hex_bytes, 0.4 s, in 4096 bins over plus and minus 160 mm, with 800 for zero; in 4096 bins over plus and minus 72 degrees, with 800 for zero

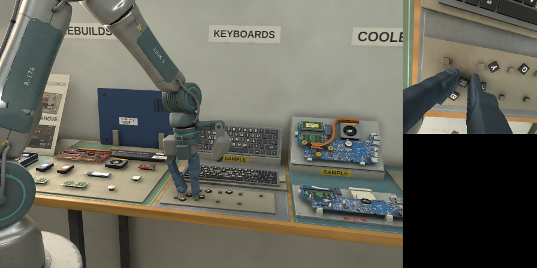R -15 405 880, 12 99 -3, 96 -13 -26, 18. Base. Camera 427, 1 27 96, 100 -2 0

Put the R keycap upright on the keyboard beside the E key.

7FA74F8037F58077B3CC6800800800
